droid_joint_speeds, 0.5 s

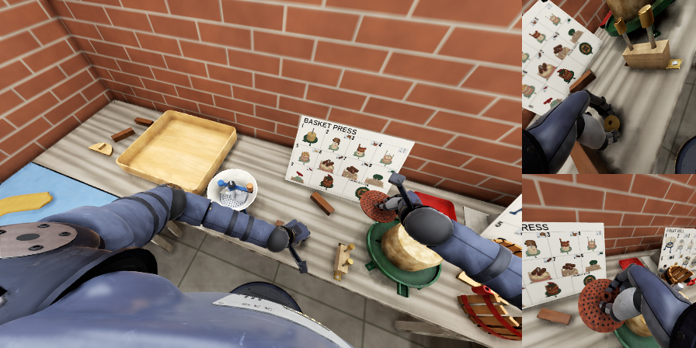R joints 36 62 -65 126 14 -75 120, 488 -256 998, 29 30 -91, 72 -69 0, 7, tips 16 32 124, 16 62 125, 7 45 63, -10 43 56, -22 41 51. L joints 39 19 -100 91 2 -50 68, 370 -45 777, -1 0 -100, -80 61 1, 25, tips 15 -27 124, 24 -66 125, 6 -66 125, -10 -40 63, -21 -39 57. Torso joints 843. Base. Head 17 55. Camera 119 21 1543, 55 17 -82, 29 -96 0

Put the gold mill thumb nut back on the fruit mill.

[0.00, 0.00, 0.00, 0.00, 0.00, 0.00, 0.00, 1.00, 0.000, 0.000, 0.000, 0.000, 0.000, 0.000, 0.000, 0.000, 0.000, 0.000, 0.000, 0.000, 0.000, 0.000, 0.000, 0.17, 0.12, 0.02, 0.43, 0.17, -0.32, -0.02, 0.90, 0.000, 0.000, 0.000, -0.002, 0.002, 0.000, 0.002, 0.003, -0.001, 0.000, 0.000, -0.008, -0.001, -0.002, -0.007, -0.001, 0.000, 0.000, 0.000, 0.00, 0.00]
